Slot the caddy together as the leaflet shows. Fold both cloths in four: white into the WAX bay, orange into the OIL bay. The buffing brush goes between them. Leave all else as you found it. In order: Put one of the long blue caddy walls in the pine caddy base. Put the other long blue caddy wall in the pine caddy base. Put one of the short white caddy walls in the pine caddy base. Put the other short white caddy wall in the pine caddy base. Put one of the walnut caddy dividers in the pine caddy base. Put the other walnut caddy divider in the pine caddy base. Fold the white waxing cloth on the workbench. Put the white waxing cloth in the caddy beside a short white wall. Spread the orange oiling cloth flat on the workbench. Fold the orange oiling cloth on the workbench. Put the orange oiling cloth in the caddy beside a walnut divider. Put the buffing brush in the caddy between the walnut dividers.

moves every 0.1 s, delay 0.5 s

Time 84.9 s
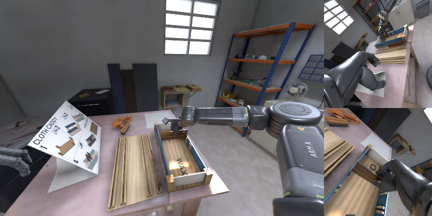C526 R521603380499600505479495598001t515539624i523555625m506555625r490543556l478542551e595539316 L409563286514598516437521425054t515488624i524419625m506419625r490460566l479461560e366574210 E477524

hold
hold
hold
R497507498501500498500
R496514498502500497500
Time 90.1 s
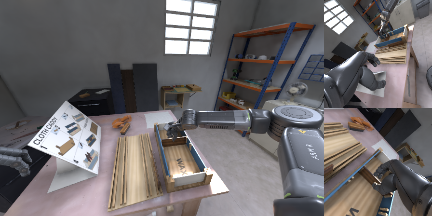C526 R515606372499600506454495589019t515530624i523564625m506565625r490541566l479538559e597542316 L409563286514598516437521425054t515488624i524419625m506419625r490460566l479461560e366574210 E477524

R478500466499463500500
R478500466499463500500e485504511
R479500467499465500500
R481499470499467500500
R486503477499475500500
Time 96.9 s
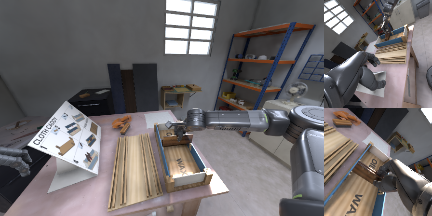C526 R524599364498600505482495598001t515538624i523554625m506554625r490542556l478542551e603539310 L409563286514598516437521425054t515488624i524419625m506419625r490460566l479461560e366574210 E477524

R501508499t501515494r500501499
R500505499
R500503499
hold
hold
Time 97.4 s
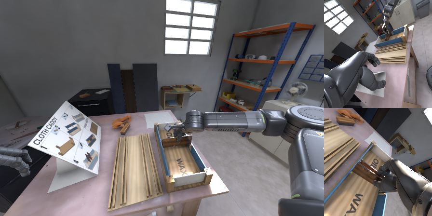C526 R523602364501600505478495598001t515538624i523554625m506554625r490542556l478542551e602540311 L409563286514598516437521425054t515488624i524419625m506419625r490460566l479461560e366574210 E477524

hold
R500500499500500499500t502523490i498489495m500489494r500500501l500500501
R500500499500500498500t503529487i497486494m499486493
R501500500500499497500t503529486m499485492
R501501500500499497500r500500499
R502503500t504529486i498486494
R502505499
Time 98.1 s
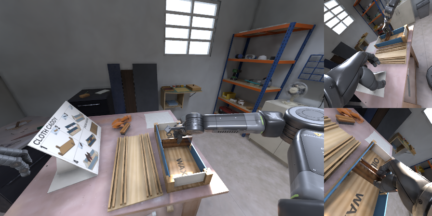C526 R523604364501600505478495598001t515538624i523554625m506554625r490543556l478542550e602541311 L409563287513598516437521425054t515488624i524419625m506419625r490460566l479461560e366574210 E477524

hold
R502503500
hold
hold
hold
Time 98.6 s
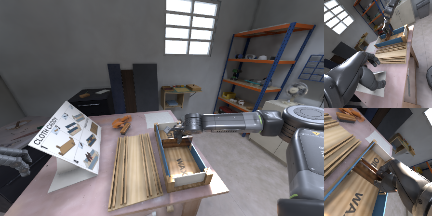C526 R524604365504600506477495597000t514539624i522554625m502553625r490543556l478542551e601540312 L409563287514598516437521425054t515488624i524419625m506419625r490460566l479461560e367574210 E477524

R502507500
R502514499t502529486i497485493l501500499e498510503
R502521499
R502524500
R502525500
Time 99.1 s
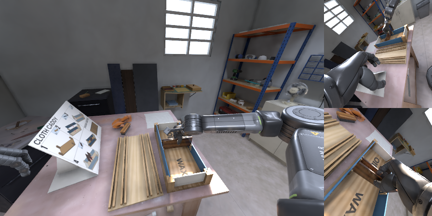C526 R524605365504600506477495597000t515539624i524554625m502553625r490543556l478542551e601540312 L409563287514598516437521425054t515488624i524419625m506419625r490460566l479461560e367574210 E477524

R502524499
R502520499i494485493m503485491
R501515499
R501509499
hold
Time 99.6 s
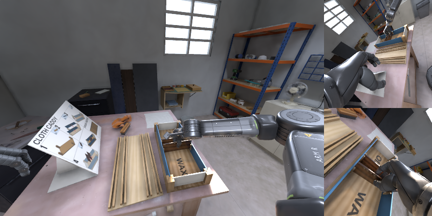C526 R524612365505600506477495597000t515539624i526554625m502553625r490543555l478542550e600543313 L409562286514598516437521425054t515488624i524419625m506419625r490460566l479461560e366573210 E477524

hold
hold
R501500501500500500500
hold
Rt502528487
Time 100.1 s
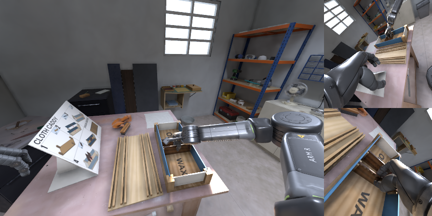C526 R523617365504600506477495597000t514539624i522554625m503554625r490543555l478542550e600546315 L409562287514598516437521425054t515488624i524419625m506419625r490460566l479461560e366574211 E477524

hold
R500499500
hold
hold
hold
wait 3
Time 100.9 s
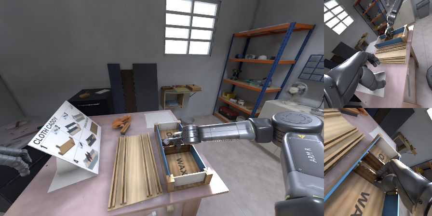C526 R523617364504600506477495597000t514539624i522554625m503554625r490543555l478542550e600546315 L409562286514598516437521425054t515488624i524419625m506419625r490460566l479461560e366573210 E477524

hold
Rt500523490i499487494m502487493 L503502503499496500500
Rt500509497i500495498m501495498 L507506507499491500500
Rt500499500i499500500m499500500 L512510513498485501500
Rt500499500i499501500m499501500 L515514518497480501500
Rt500499500i499502500m499502500 L517517521496476501500
Rt500499500i500502500m500502500 L519518522496475501500
Rt500497500i500504500m499504500 L519518522497474501500
Rt500496500i500503500 L519517522497474501500
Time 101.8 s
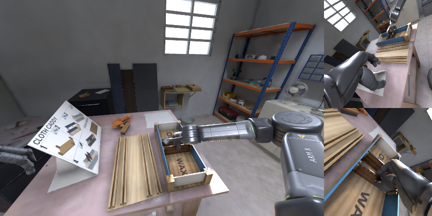C526 R523617364504600506477495597001t514538624i523554625m504554625r490543555l478542550e600546315 L411564288512598516444520420054t515488624i524419625m506419625r490460566l479461560e366573210 E477524

Rt500497500m500503500r500499502l500499501 L518516521497475501500
Rt501499500i501501500m502502500l501497503 L517515520497477501500
Ri502501500m503502500r500499505l500499504 L513512515498482501500
Rt501498500i502504500m503503500r500499504l500499503 L508508510499487501500
R501495498499500499500t501497500i501504500m502504500r500499507l500499505 L504504504
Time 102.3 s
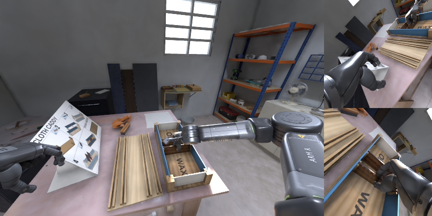C526 R523617364504600506477495597009t514534624i522558625m502558626r490543555l478542550e599546315 L419573299504599513482513403054t515488624i524419625m506419625r490460566l479461560e368574222 E477524

R502489498 L501501501500497500500
R502475498l501500504
R498463496500499500500t500497500i500503500m501502500r500500502 L500499498500500500500
R488461486500495501500t500492500i500508500m501508499 L500499498
R477465476500490502500t500487500i500513500m500513499e498486498
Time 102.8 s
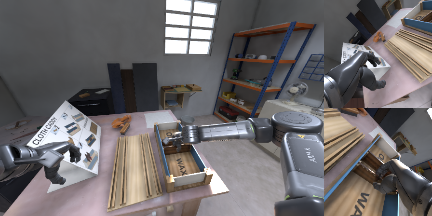C526 R523617364504600506477495597015t514532624i524562625m505562626r490541561l478540555e599546314 L426580307499600509513509401054t515488624i524419625m506419625r490460566l479461560e373575239 E477524

R470470470500488502500t500486500i500514500m500514500e494484501
R467471468500487502500t500490500
R467473467500486502500
R467473467500486503500
R469475468500487503500m500501500
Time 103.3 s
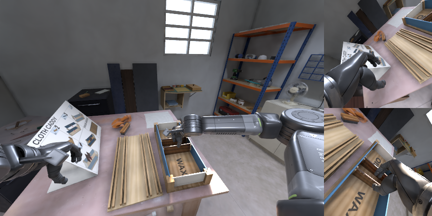C526 R521603361504600506473496596029t515525624i524569625m507569625r490540566l479539559e601543312 L426580307499600509514509401054t515488624i524419625m506419625r490460566l479461560e374575241 E477524

R471476471500488502500e486483504
R477481477500491501500
R484486484500494501500
R492493491500497501500
hold
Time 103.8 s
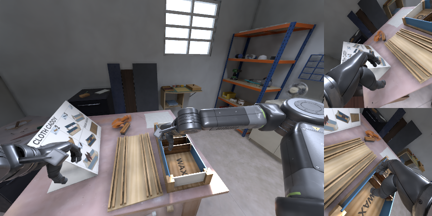C526 R504589345498600507451493587053t515513624i524581625m506581625r490540566l479539560e597536314 L426580307499600509514509401054t515488624i524419625m506419625r490460566l479461560e374575241 E477524

hold
hold
hold
B500498500
B499493500
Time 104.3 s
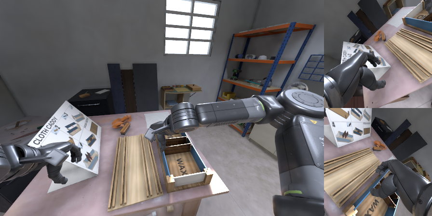C526 R496583337496600507442492581054t515512624i524581625m506581625r490540566l479539560e592530315 L426580307499600509514509401054t515488624i524419625m506419625r490460566l479461560e374575241 E477524

B497485500
B495477500
B494469500
B493461500
B492455501
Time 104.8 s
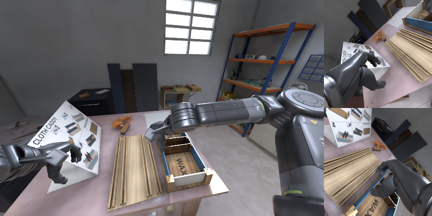C526 R496582337496600507441492581054t515512624i524581625m506581625r490540566l479539560e592530315 L426580307499600509514509401054t515488624i524419625m506419625r490460566l479461560e374575241 E477524

B490449501
B489444500
B489440500
B489437500
B488434501
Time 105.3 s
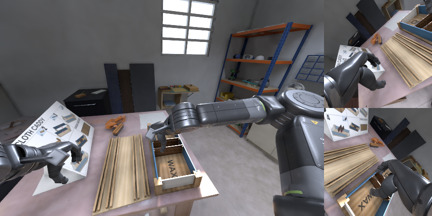C526 R496582337496600507442492581054t515512624i524581625m506581625r490540566l479539560e590530315 L426580307499600509514509401054t515488624i524419625m506419625r490460566l479461560e372575241 E477524

B487433501
B487432501
B487432500
B488434500
B489437500
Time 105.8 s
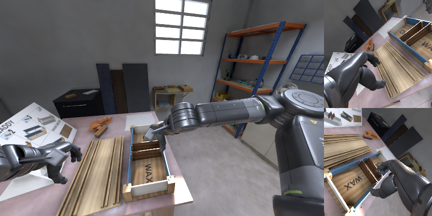C526 R496582337496600507441492581054t515512624i524581625m506581625r490540566l479539560e588530315 L426580307499600509514509401054t515488624i524419625m506419625r490460566l479461560e371575240 E477524

B489440501
B489445501
B490450500
B492455500
B493461500
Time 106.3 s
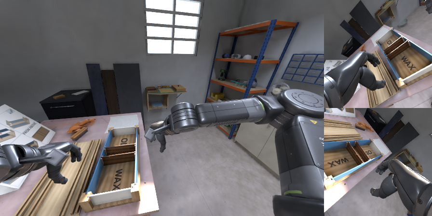C526 R495583337496600507442492581054t515512624i524581625m506581625r490540566l479539560e591530315 L426580307499600509514509401054t515488624i524419625m506419625r490460566l479461560e373575241 E477524

B494469500
B496477500
B497486500
B499493501
B500497503
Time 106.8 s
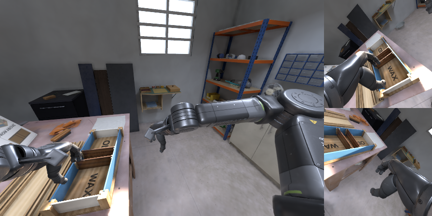C526 R495582337495600507442492581054t515512624i524581625m506581625r490540566l479539560e589530315 L426580307499600509514509401054t515488624i524419625m506419625r490460566l479461560e371575240 E477524

B500496508
B500491515
B500486523
B501482530
B501478536
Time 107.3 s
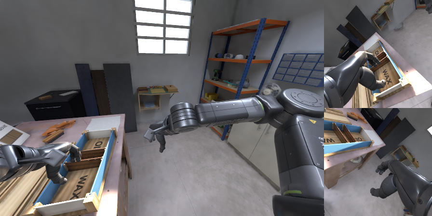C526 R495582337496600507441492581054t515512624i524581625m506581625r490540566l479539560e590530315 L425580307499600509514509401054t515488624i524419625m506419625r490460566l479461560e373575240 E477524

B501475543
B501471550
B501468555
B502465560
B502462565
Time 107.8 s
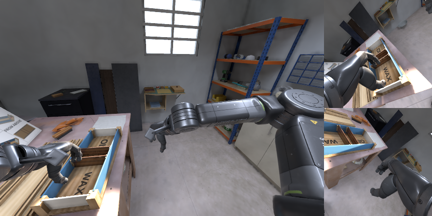C526 R496582337496600507442492581054t515512624i524581625m506581625r490540566l479539560e592530314 L426580307499600509514509401054t515488624i524419625m506419625r490460566l479461560e373575242 E477524

B503460570
B503457574
B503455577
B503453580
B504452584
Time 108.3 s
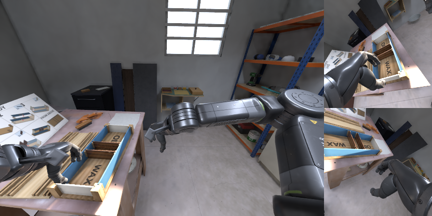C526 R496582337496600507442492581054t515512624i524581625m506581625r490540566l479539560e592530313 L426580307499600509514509401054t515488624i524419625m506419625r490460566l479461560e373575244 E477524

B504450585
B504449587
B504450586
B505449588
B504449588
